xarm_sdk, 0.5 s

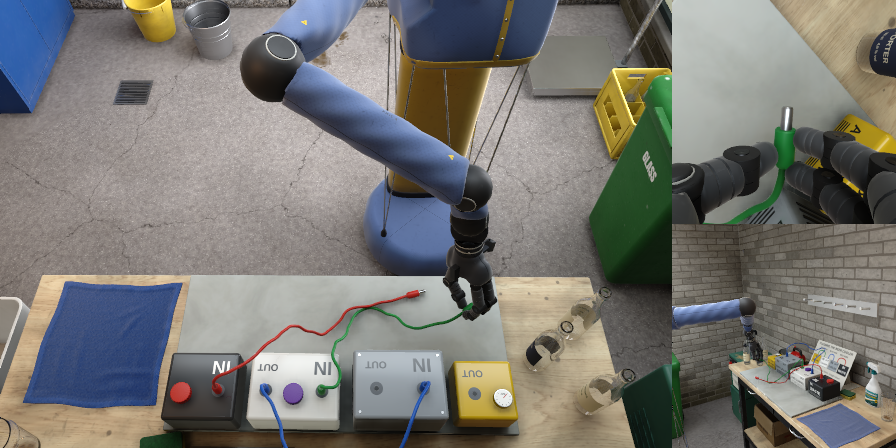R 831 -92 133, 34 11 -93, 74 58 34, 8, tips 0 -16 176, 15 16 178, -15 12 178. Base. Camera 1317 -384 1283, -53 -1 -85, 2 100 -2
arm.set_servo_cartesian([830.5, -92.2, 133.3, 160.1, 6.4, 125.7])
arm.set_gripper_position(43)
arm.move_thumb(0.0, -16.2, 176.0)
arm.move_index(15.2, 16.1, 177.7)
arm.move_middle(-15.2, 12.0, 178.2)
base.move(0.0, 0.0, 0.0)

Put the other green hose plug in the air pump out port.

arm.set_servo_cartesian([834.9, -102.8, 160.0, 157.8, 14.6, 140.5])
arm.set_gripper_position(0)
arm.move_thumb(0.0, 6.7, 165.1)
arm.move_index(15.2, -2.0, 169.7)
arm.move_middle(-15.2, -7.0, 169.2)
